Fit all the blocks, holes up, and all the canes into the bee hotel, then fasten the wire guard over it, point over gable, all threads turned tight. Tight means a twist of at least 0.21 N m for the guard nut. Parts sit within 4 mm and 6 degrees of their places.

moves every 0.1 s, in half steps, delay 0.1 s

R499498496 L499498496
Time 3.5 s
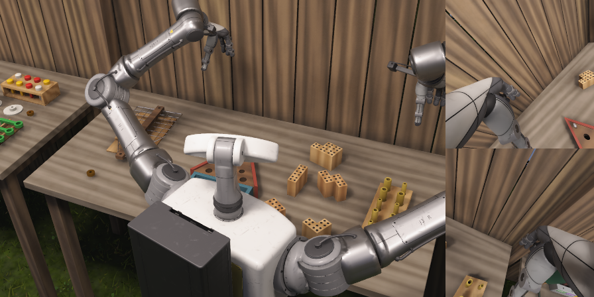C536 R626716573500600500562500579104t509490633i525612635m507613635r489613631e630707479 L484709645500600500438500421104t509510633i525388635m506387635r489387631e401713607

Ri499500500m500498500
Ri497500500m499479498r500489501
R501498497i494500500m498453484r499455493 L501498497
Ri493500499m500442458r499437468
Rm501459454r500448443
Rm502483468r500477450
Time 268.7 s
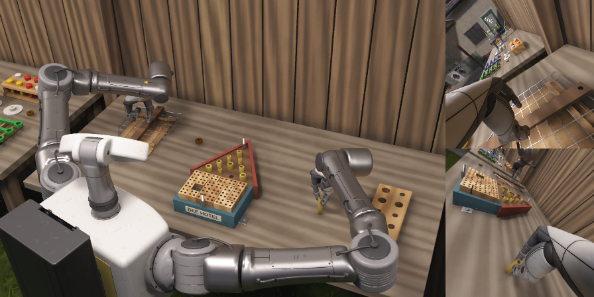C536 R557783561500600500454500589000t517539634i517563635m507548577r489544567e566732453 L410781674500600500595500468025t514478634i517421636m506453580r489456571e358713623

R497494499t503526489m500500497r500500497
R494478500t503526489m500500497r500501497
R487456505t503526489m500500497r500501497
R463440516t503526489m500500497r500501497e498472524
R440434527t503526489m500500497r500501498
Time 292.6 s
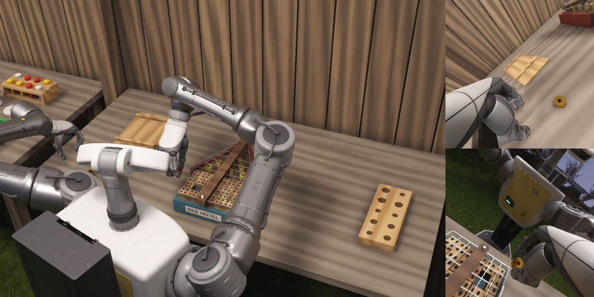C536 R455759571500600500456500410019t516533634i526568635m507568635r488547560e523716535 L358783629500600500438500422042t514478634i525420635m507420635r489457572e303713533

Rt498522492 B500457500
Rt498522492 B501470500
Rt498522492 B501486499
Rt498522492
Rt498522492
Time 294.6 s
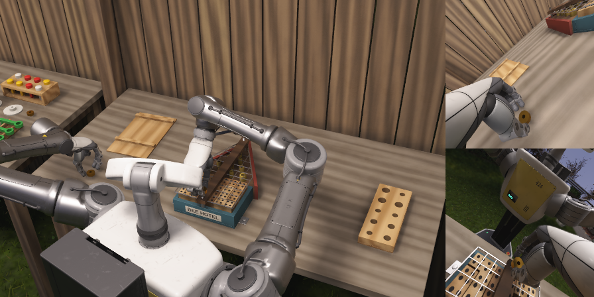C536 R470769560500600500456500410019t516533634i526568635m507568635r488547560e538722524 L372792617500600500438500422033t515473634i525424635m507424635r489457572e319712523

Rt497522492i498487495 Lt501496500i500504500m500504500
R501500497500512500500t497522492e507494495 Lt501496500i500504500m500504500
R501498497500536500500t497522492 Lt501496500i500504500m500504500
R501498497500558500500t497523492i497488496 Lt501496500i500504500m500504500
R501498497503566501500t498526491i497487495m500489496e554486469 Lt500499500i500501500m501500500
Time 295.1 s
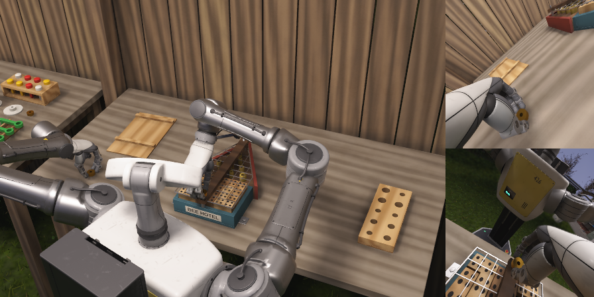C536 R470771560500600500446500416018t516533634i526567635m507568635r488547560e541722523 L373793617500600500438500421023t515468635i525429635m507430635r489457572e319712524

R501498497503568501500t497524491m500490496 Lt501487496i499505498m500505498r500500498
R501498497500570500500t498527490i497485495m500488496 Lt503474490i499511496m499511495r500500497
R501498497500570500500t499531488i497484494m499487495e546472463 L499498498t504465485i498517494m499516493r500500497
R501498497501568502500t499532487i497483494m499486494 Lt503468486r500500497
R501498497503556501500t499532487i497483493 Lt503469487i497518494m500517493r500500497
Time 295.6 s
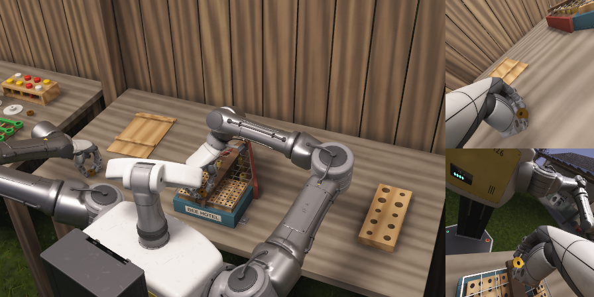C536 R470771560501600500405501467018t516534634i526568635m507568635r488547560e557715512 L373793617500600500438500421017t516464633i526430635m506431635r489456569e319712524

R501498497501530502500t499532487 Lt503470487r500500497
Rt499531487 Lt503469487r500500497
Rt499532487 Lt503469486m499516493r500499497
Rt498528489i496485495m500487495 Lt503469486r500499497
Rt498516495i498492497m500493497 Lt503469486r500499497
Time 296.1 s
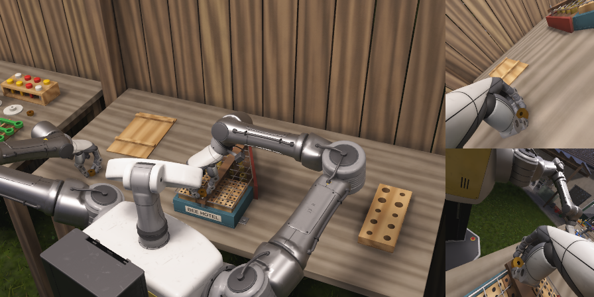C536 R470771560500600500401500486017t516534634i527567634m507568635r488547560e560713509 L372794617500600500438500421017t516464634i527431635m506431635r489456564e319712524

Rt500502500i500499500m500499500 Lt503469487
Rt500499500i501500500m499500500 Lt503470487r500499498
Rm500501500 Lt503470487
R501500497t500500499i500500499 Lt503470487r500498499
Rt500499500i499501500m500501500 Lt503470487i496518494
Rt499496500i499504500m500504500 Lt503470487
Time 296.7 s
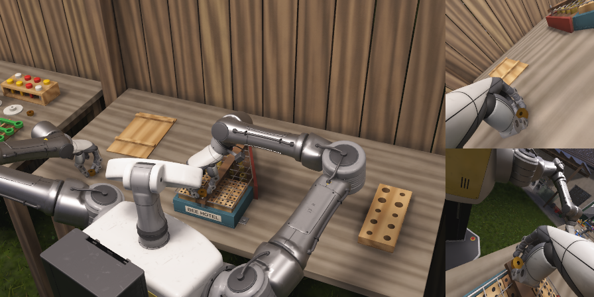C536 R470771560500600500401500486022t515532634i527569635m507570635r488547560e560713509 L373793617500600500438500421017t516464633i527431635m506431635r489454560e319712524

Rt499492500i499509500m500509500r500498505 Lt503470487
Rt498490500i499514500m500512500r501497507 Lt503470487
Rt499491500i499510500r501497507 Lt502470487
Ri500504500r500499506 Lt502470487
Lt502470487
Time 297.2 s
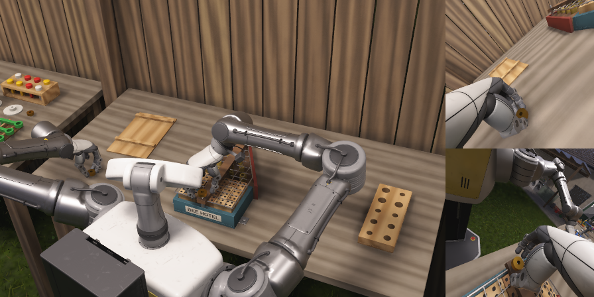C536 R470771560500600500401500486045t514521634i526583635m506582635r489544567e560713509 L373793617500600500438500421017t516464633i526430635m505431635r489453560e319712524

Rr500500503 Lt502470487
Lt502470487
Lt502470487
Lt502470487
Lt502470487
Lt502470487
R503498497502494499500e495500504 Lt502470487
R511500496502478499500e493510509 Lt501470487
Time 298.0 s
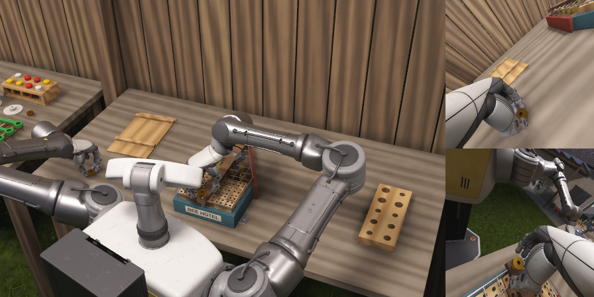C536 R470771560500600500401500486048t513519634i526583635m506583635r489544571e560713509 L373793617500600500438500421017t516464633i526430635m505431635r489453560e319712524

R519500499500466500500 Lt501470487i497519493m501516492
R522500507498460501500 Lt501470487
R513500518500460500500 Lt501470487
R494500534500460500500 Lt501470487m499516493
R483498545499462498500i499498500m501496499 Lt501469487
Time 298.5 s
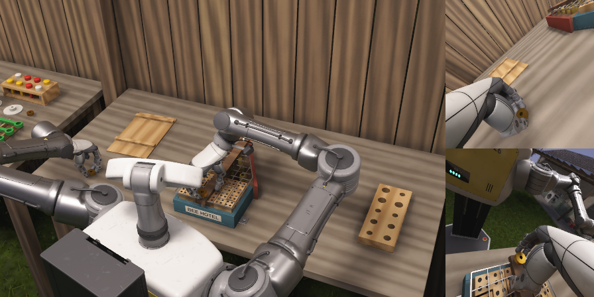C536 R474771563499600500410499456051t513519634i527586635m506586636r489544571e553720516 L373793617500600500438500421017t516465634i526431635m507431635r489453560e319712524

R484500542501462497500e420510549 Lt501469487
R492500531502462499500i498492500m500499500e432502536 Lt501470487
R505498513502460499500i498491500e448504526 Lt501470487
R516498496502460499500i499495500 Lt501470487
R528498485501460497500 Lt501470487
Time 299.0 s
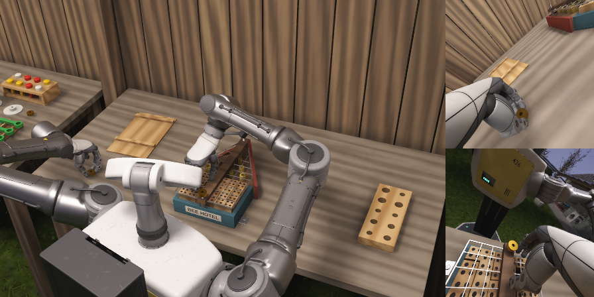C536 R471771571499600500429499430048t513519634i525583635m507582635r489544571e540722524 L372794617500600500438500421017t516464634i526431635m506432635r489453560e319712524

R538500475499462498500 Lt501470487
R543500467499464498500i504505501 Lt501470487
R537504462499470498500i503510502m501504501 Lt501470487
R526508462i502507501m502512504e520502490 Lt500470487
R505508468501494497500i501503500m502515505 Lt500470487
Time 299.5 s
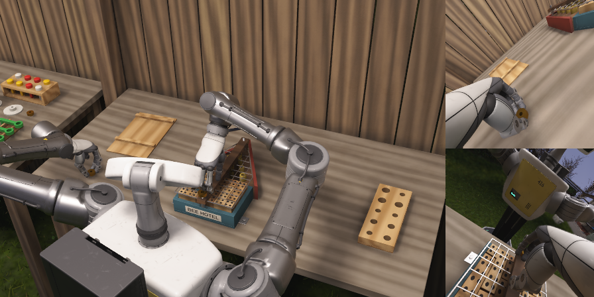C536 R479770567499600500453499412041t513519634i525579635m506572632r489544571e541724524 L373793617500600500438500421017t516464634i526431635m506432635r489453560e319712524

R486504480m502513504 Lt500470487
R469498492m501502500 Lt500470487
R456498504m500497499 Lt500470487
R452498514m499495498 Lt500470487
R451498523m498493498e444498521 Lt500470487
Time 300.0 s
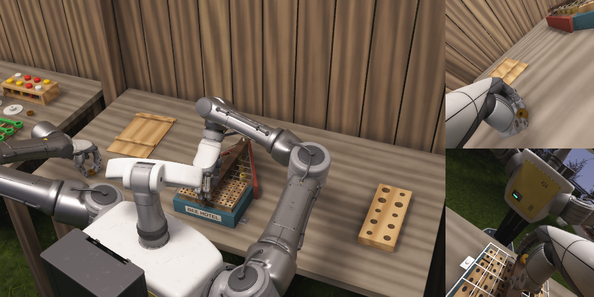C536 R475771563500600500456500410051t513519634i526582635m508589636r489544571e540723524 L372793617500600500438500421017t516464634i526431635m506432635r489453560e319712524

R459500528m498492498e442496522 Lt500470487
R475500529m499497500 Lt500470487
R495498526i498492499m500500501 Lt500470487
R514498514 Lt500470487
R530500501i499497500m501501500 Lt499470487
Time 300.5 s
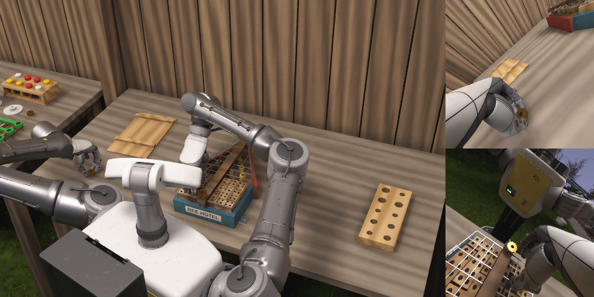C536 R466771570500600500456500410048t513519634i526583635m506581635r489544571e529723528 L372794617500600500438500421017t516464634i526431635m506432635r489453560e319712524

R545500489 Lt499470487
R555500477 Lt499470488
R559502465i505507501e554502479 Lt499470488
R548504458i503513502e548498480 Lt499470487
R531508458i503509501m502512504 Lt499470487
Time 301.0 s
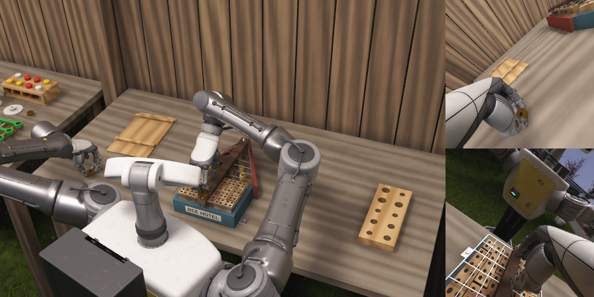C536 R476770569499600500454500411039t513519634i524576635m505572631r489544571e537723525 L372794617500600500438500421017t516465634i526431635m506432635r489453560e319712524

R509508469i500503500m502516505 Lt499469487
R485504482i500499500m501513503 Lt499470487
R469498492i499499500m500501500 Lt499470487
R458498503i500499500m499497499 Lt499470487
R462498508m499494499 Lt499470487
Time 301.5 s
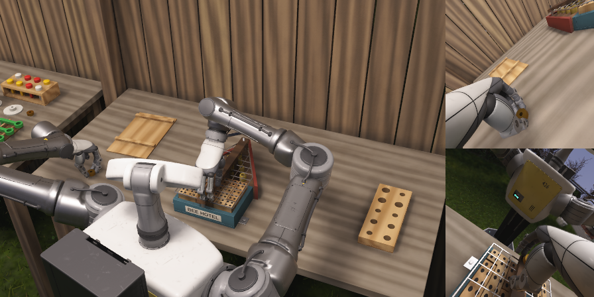C536 R477771563500600500456500410050t513519634i526583635m508588636r489544571e542723523 L372794617500600500438500421017t516465634i526431635m506432635r489453560e319712524

R476498505m498493499 Lt499470487
Rm499492499 Lt499470487
Ri499499500m499493499 Lt499470487
Rm500493499 Lt498470487
R496498506i499498500 Lt498470487
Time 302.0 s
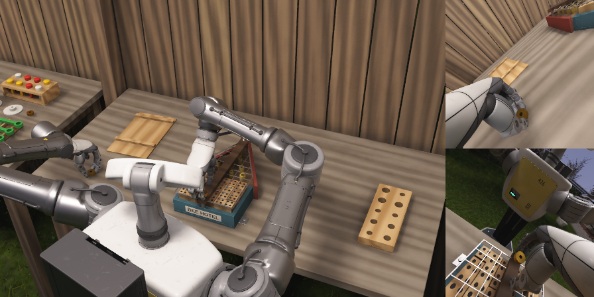C536 R472771564500600500456500410050t513519634i527584636m506585636r489544571e537724525 L373793617500600500438500421017t516465634i526431635m506432635r489453560e319712524

R481498518 Lt498470487
R471498526i498496499e454494515 Lt498470487
R477500530i498492499m501498499 Lt498470487
R495498526i498490499m501503500 Lt498470487
R514498514i499490499 Lt498470487
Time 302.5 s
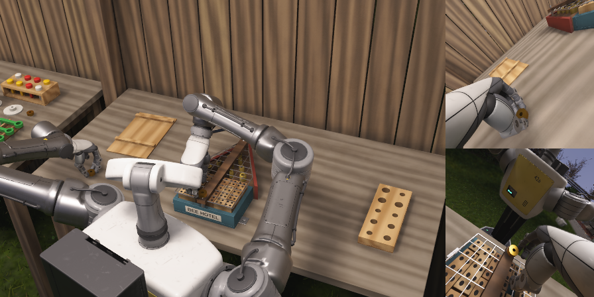C536 R467771568500600500456500410048t513519634i525587635m506578635r489544571e530723528 L372793617500600500438500421017t516465634i526431635m506432635r489453560e319712524

R530498501m500503501 Lt498470487
R545500489 Lt498470487
R556500479i502499500m500501500 Lt498470487
R558500467i503507502e550500481 Lt498470487
R549504460i503511502m501505501e548502480 Lt498470487
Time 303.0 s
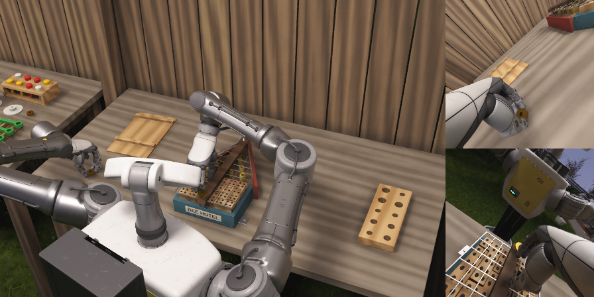C536 R474771570499600500455500411040t513519634i523571633m505578634r489544571e535724526 L372794617500600500438500421017t516465634i526431635m506432635r489453560e319712524

R531506458i502506501m502512504e537502484 Lt498470487
R509506467m502514504 Lt497470487
R487502482 Lt497470487m501515493
R470498494m500500501 Lt497470487
R456498504m499497500 Lt497470487
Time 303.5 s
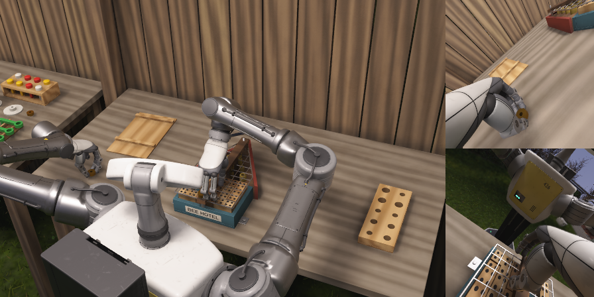C536 R479771563500600500455500410049t513519634i526582635m508586636r489544571e542723523 L373793617500600500438500421017t516465634i526431635m507432635r489453560e319712524

R452498514 Lt497469487m499514493
R452498525m498493498 Lt497469487
R460500530m499492498e445496519 Lt497469487
R475500529 Lt497469487
R494498524i498491499m501500500 Lt497469487
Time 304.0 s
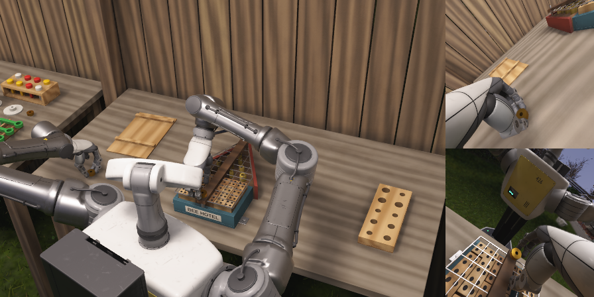C536 R468771567500600499456499410051t513519634i527590636m506582635r489544571e532723527 L372793617500600500438500421017t516465634i526432635m506432634r489453560e319712524

R515498516i498490499 Lt497469487m500514494
R531498503 Lt497469487
R545498489i500495500m500501500 Lt497469487
R558498478 Lt497469487
R564500465i505503501e552498480 Lt497469487
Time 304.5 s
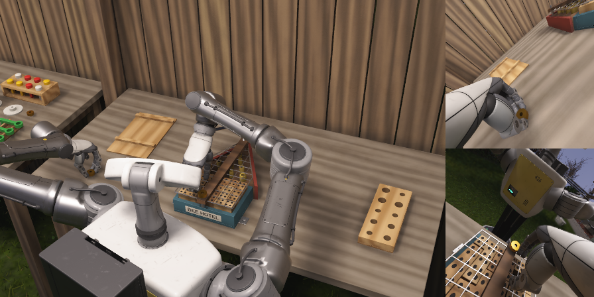C536 R470771571499600500455500411044t513519634i520576634m507582635r489544571e532724527 L372794617500600500438500421017t516465634i526432635m507432634r489453560e319712524

R551504459i504509502 Lt497469487
R532506460i502505501m502511504 Lt497469487
R508504469i501504500m501512504 Lt497469487
R485500482i500502500m500504501 Lt497469487
R469498492m500499500 Lt497469487
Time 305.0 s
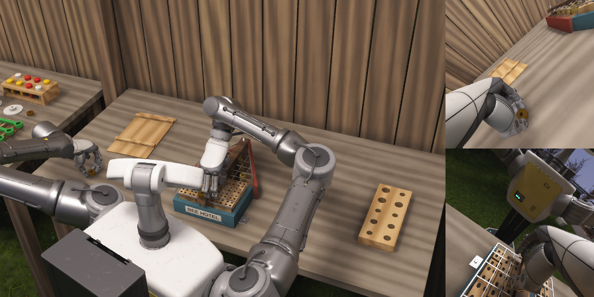C536 R481771563500600500455500411048t513519634i526581636m507584636r489544571e544723522 L373793617500600500438500421017t516465634i526432635m507432634r489453560e319712524

R458498503 Lt497469487
R454498513 Lt497469487
R450498525m498495499e442494522 Lt497469487
R458500531m498492498 Lt497469487
R473500531i498495499m499495499 Lt497469487
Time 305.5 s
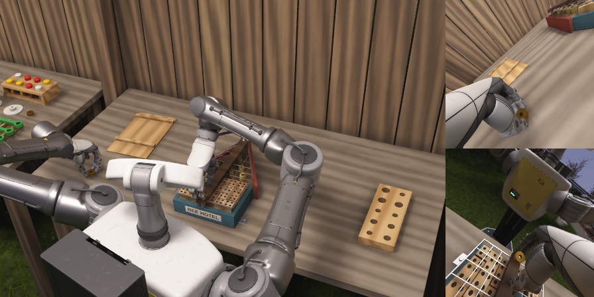C536 R471771565500600500456500410052t513519634i527588636m507585636r489544571e535723526 L373793617500600500438500421017t516465634i526432635m507432634r489453560e319712524

R495498526i498491499m500499500 Lt497469487
R516498515i498491499m500501500 Lt497469487
R532498501i499495500 Lt497469487
R545498489i500495500m500501500 Lt497469487
R556498479i502496500 Lt497469487
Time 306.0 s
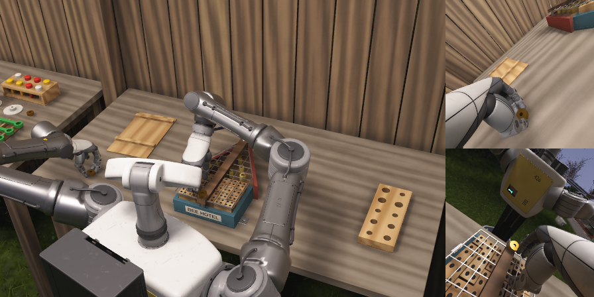C536 R469771571499600500455500411047t513519634i522582635m507582635r489544571e530723528 L372794617500600500438500421017t516465634i526432635m507432634r489453560e319712524

R566498466i506497500e552498480 Lt497469487i497519493
R558498456i506507501e548494480 Lt497469487
R535504457i504506501m502509503 Lt497469487
R508504469i501504501m502511504 Lt497469487
R483500483m501503501 Lt497469487
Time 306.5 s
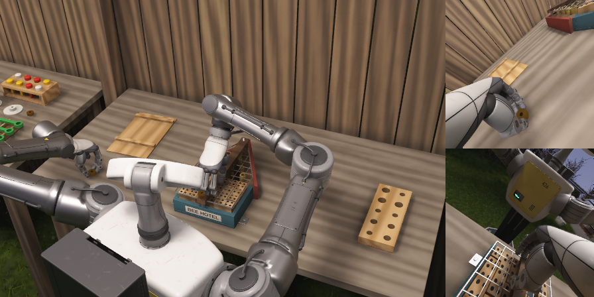C536 R482771564499600500455500411046t513519634i526580635m506582635r489544571e544723522 L373793617500600500438500421017t516465634i527432635m507432634r489453560e319712524

R467498493 Lt497469487
R458498503m499498499 Lt497469487
R459498499t501504500i500496499m499499499 Lt497469487
R463498482t501508499i500495499m497493498r500500499 Lt497469487
R476498471t501519496i499490498m499488497r500500497 Lt497469487
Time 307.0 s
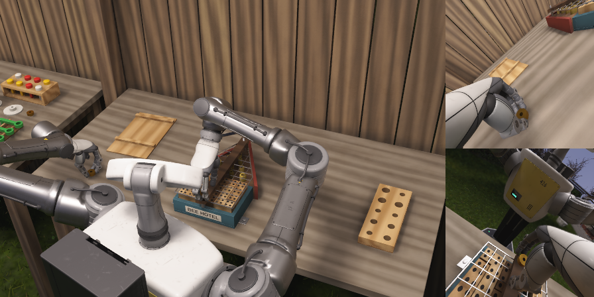C536 R473771563500600500456500410048t513520634i526581636m507587636r489544571e539723524 L373793617500600500438500421017t516465634i527432635m507432634r489453560e319712524

R491498478t503529492i498486497m499484496r500500497 Lt497469487
Rt502524493i499487497m500487497r500500497 Lt497469487
Rt498491502i501507502m501504503r500500503 Lt497469487
R499498492t498487503i501511503m501509504 Lt497469487
R500498494t500505500i500501501m500500501r500500502 L501486497t498467485i496520492m499515493
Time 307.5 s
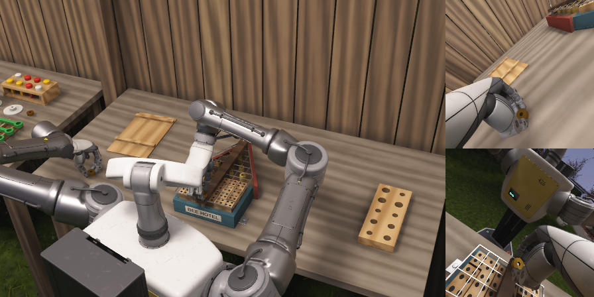C536 R470771560500600500456500410023t516532633i525570634m507571633r489544568e540723524 L373794617500600500438500421017t516465634i527432635m507432634r489453560e319712524

R501498502t502527492i499486497m499487496r500500497 L507466502t498466485m499516493
R500500506t505541484i498478494m499480493 L525448514500494500500t498466485e500504511
Rt504535485r500500497 L549438528500484500500t498466485
Rt503533486i498484495m500485495r500500497 L571438541500476500500t498466485
Rt503533486i497483494m500485494r500500497 L586448546500474500500t498466485
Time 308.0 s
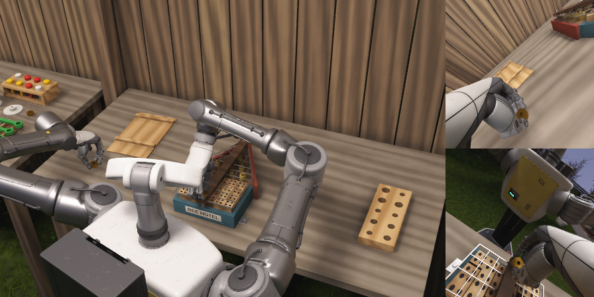C536 R470771560500600500456500410018t516534633i526569634m506569633r489544567e539723524 L379783622500600500444500417017t516465634i527432635m506432634r489453560e320711529

Rt503533485r500500497 L593460548500474500500t498466485
Rt503533485r500501497 L599470546500474500500t498466485
R499500498500512500500t503533485r500501497e505494496 L602474543502474499500t498466485
R499500498500540500500t503533485r500501497 L604474538502474499500t498466485
R499498496502562499500t503533485r500501498 L605474533502474499500t498466485i496521491
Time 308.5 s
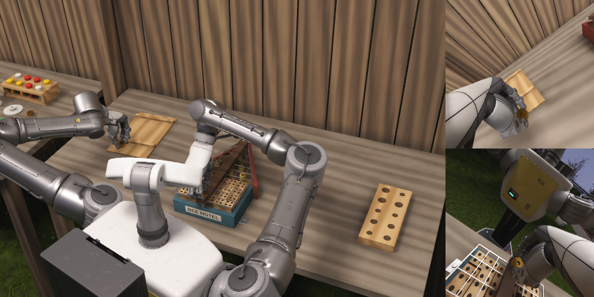C536 R470771560500600500453500412018t516534633i525569634m507569634r489544563e539723524 L401775633500600499463499407017t516465634i527432635m506432634r489453560e328710549

R500498496502570499500t503533485e556486468 L607476528502474499500t498466485
R500498496500570500500t503533485r500502499 L607476523502474499500t498466485
R501498497501570502500t504533485e555476460 L607474517503474501500t498466485
R500498496501572502500t504533485 L609474510501474502500t498466485
R500498496501572502500t503531487i498484495m499487495 L611474505500474500500t498466485e601492581
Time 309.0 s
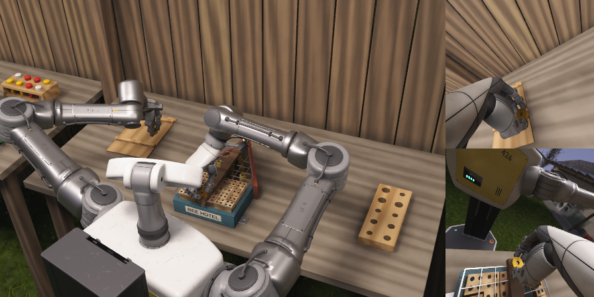C536 R470771560501600500412500453018t516534633i525569634m507568633r489547560e553718516 L429769641500600500486500401016t516465634i527433635m506432634r489453560e345711574

R499498498501572502500t503531486 L610476501500474500500t498466485
R499498498502570499500t504533485i497483494m499486494e522434457 L607474496502474499500t498465485
R499498496502570499500t504533485 L607476489502474499500t498465485
R499500498502570499500t504533485e488398457 L608476485500474500500t498465485
R499500498503568501500t504533485 L604478482501476502500t498465485
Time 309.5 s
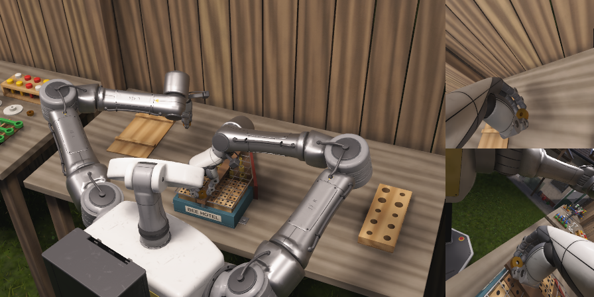C536 R470771560501600500402501521018t516534633i525569635m507568634r489547560e560697502 L461763641500600500513500401016t516465634i527433635m506433634r489453560e379708595

R499498498503560501500t504534485 L591480480503478501500t498465485
R499498496500556500500t504534485m499489495e428392469 L580482478502480499500t498465485e598488516
R499498496500554500500t504534485e459440481 L577482477502482499500t498465485
R499498498500554500500t504533485m500488494 L580482474500482500500t498465485
R502500499501558502500t504534485 L587488471500480500500t499465485
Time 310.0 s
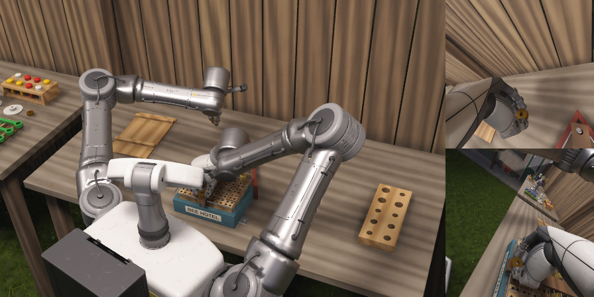C536 R470771560501600500422501563018t516534633i526568635m506567634r489547560e549677496 L481758637500600500530500405016t516465634i527433635m506433634r489453560e400705599

R501498502501566502500t504534485 L590498466500478500500t499465485e610498497
R497498499502570499500t504533485 L583508464502480499500t499465485e606484486
R495498498502572499500t504533485m499488495 L553518471502486499500t499465485e574488487
R495498498502574499500t504534485 L524522484t499465485e541502495
R493498498500574500500t504533485i497480493m499492497 L504516494t499465484
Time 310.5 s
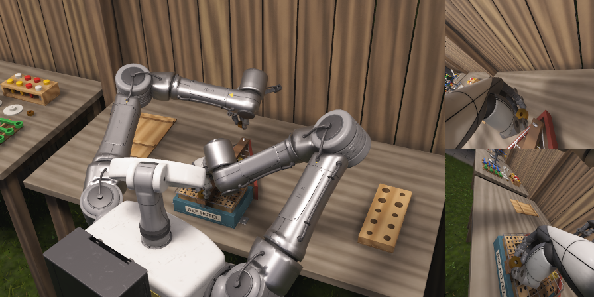C536 R471771560500600500467500595017t516534633i526570635m507564632r489547560e552684499 L502760630499600500546501411016t516465634i527433635m506433634r489453560e424702597

R489498498500566500500t502524491i499486495m500498499 Lt499465484
R487496499499542498500t500507498i500497499m500503501 Lt499465484
Rt500499500i499501500m501505502 Lt499465484i495521491
Rt500499500i499502500 Lt499465485
Rt500499500m501505502 Lt499465485
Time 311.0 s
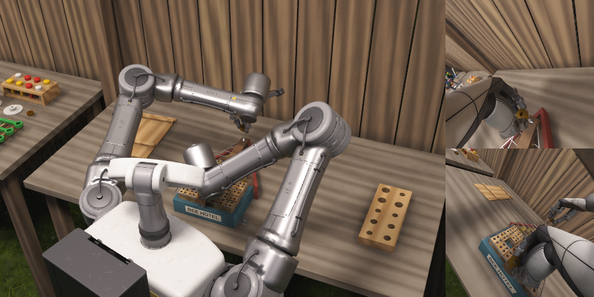C536 R471771560500600500511500599016t516533633i526570635m506560630r489547560e542680503 L503762629500600500546500411016t516465634i527433635m506433634r489453560e426703597

Ri500502500 Lt499465485i496521492
Rt500498499i500504500m501508502 L497498499500498500500t499465484
Rt499492500i500507501m501515504r500498504 L497498499t499465484
Rt498489500i500508500m501520504r500499505 Lt499465484i498521491
Rt499493501i500505500m500516504r500499506 Lt498465484
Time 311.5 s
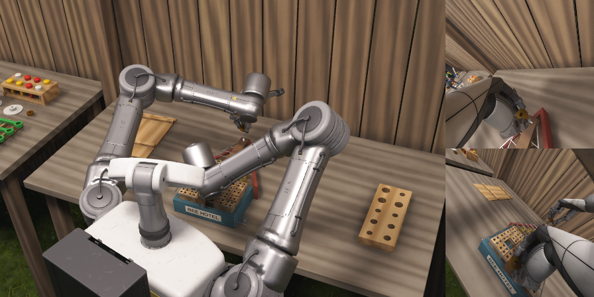C536 R471771560500600500511500599027t515529633i526575635m507567632r489546561e542680504 L503762629500600500547500412017t516466634i524432635m506433634r489453560e426703597

Ri500501500m500505502r500499506 Lt498465484
Rm500499500r500499505 Lt498465484
Rt500501500r500498504 Lt498465484
Rm500498500r500499502 Lt498465484
R499498498 Lt498465484i495521491
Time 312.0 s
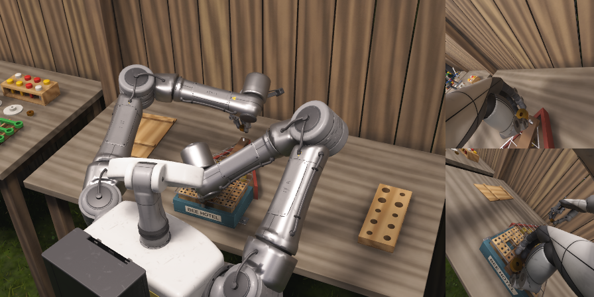C536 R470771560500600500511500599042t514522634i526579635m507580635r489544570e542680504 L503762629500600500547500412016t516466634i527433634m506433634r489453560e426703597

Lt498465484
R501494497t500498500i500502500m500503500e499494496 Lt498465484
R501474497t499494500i500506500m500506500 Lt498465484i498520492
R504454499t499491500i500509500m500509500 Lt498465484
R515440501m500507500 Lt498465484
